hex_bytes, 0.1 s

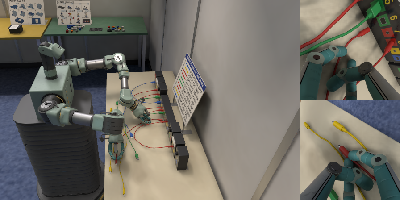R -150 1111 905, 6 73 -68, -5 68 73, 14, tips 0 29 102, 8 1 144, -9 2 144. L 40 1109 1241, 68 74 3, 73 -68 3, 25, tips 0 -29 101, 18 -5 147, -14 -4 148. Base. Camera 1127, 2 60 80, 100 -4 0

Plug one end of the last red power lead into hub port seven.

800800800800800800FFF8008008008008008008008008007FF84F8577F67CD82FD738008008007EF7FD7F78047DF7F5800800800
